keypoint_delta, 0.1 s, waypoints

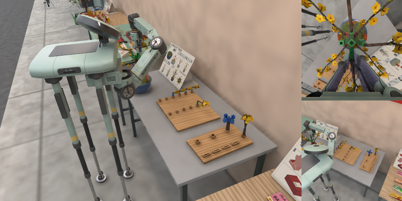R -157 705 1782, 3 100 -7, 45 5 89, 11. Base. Camera 1070, -5 56 83, 100 8 0

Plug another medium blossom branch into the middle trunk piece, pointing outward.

R500503500505501509495500490 B500500500
